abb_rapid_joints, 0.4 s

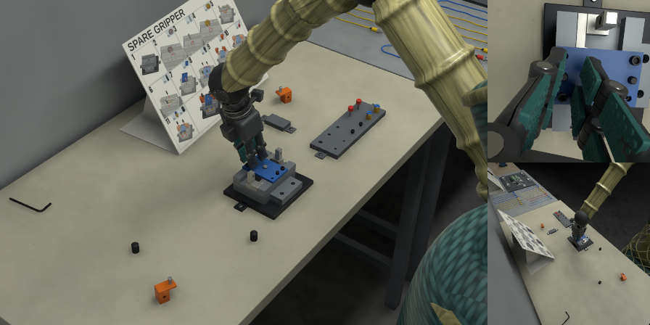R joints 136 -1 -2 98 -21 -43 114, 769 -299 86, -5 -29 -96, -99 16 0, 17. Torso joints 613. Base. Camera -110 747 1164, 51 -59 -63, -75 -66 0
MoveAbsJ [136.4,-1.0,-2.2,98.3,-21.4,-42.8,114.4], vmax, fine, tool0;
g_MoveTo 16.9;
Set_torso [612.7];
Set_base [0.0,0.0,0.0];

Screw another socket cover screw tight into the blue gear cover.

MoveAbsJ [139.4,7.0,3.3,105.0,-43.1,-29.2,82.0], vmax, fine, tool0;
g_MoveTo 16.3;
Set_torso [611.8];
